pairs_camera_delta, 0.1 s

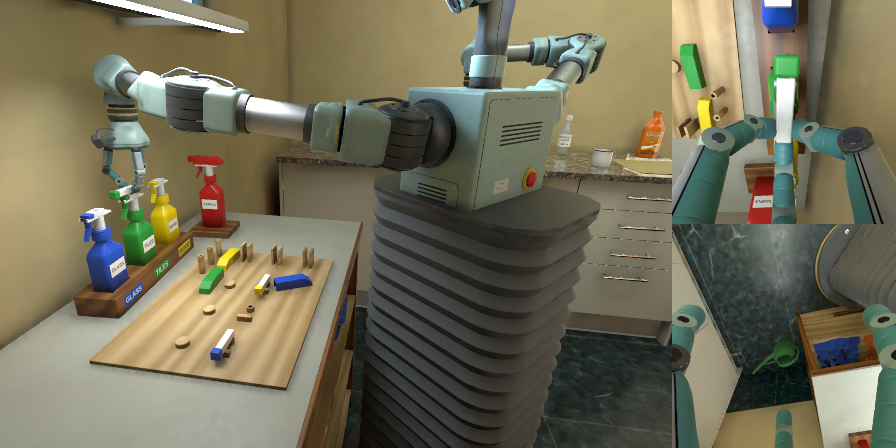R 417 -286 1265, -2 93 36, -78 21 -59, 142, tips 0 -82 147, 71 41 147, -71 41 147. L -478 -89 924, -4 95 32, -92 9 -37, 8, tips 0 14 145, 12 -6 145, -8 -4 144. Base. Camera 494, 2 -93 -36

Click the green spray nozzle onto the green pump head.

R: position x=-1 y=+0 z=+1 rotation rx=+0.0 ry=+0.0 rz=-0.1 | L: position x=-1 y=+13 z=+5 rotation rx=+0.0 ry=+0.6 rz=-0.3 grip=+3 thumb thumb_x=+0 thumb_y=-21 thumb_z=-12 index index_x=-27 index_y=+15 index_z=-19 middle middle_x=+23 middle_y=+13 middle_z=-18 | base forward=+0 left=+0 turn_left=+0.0
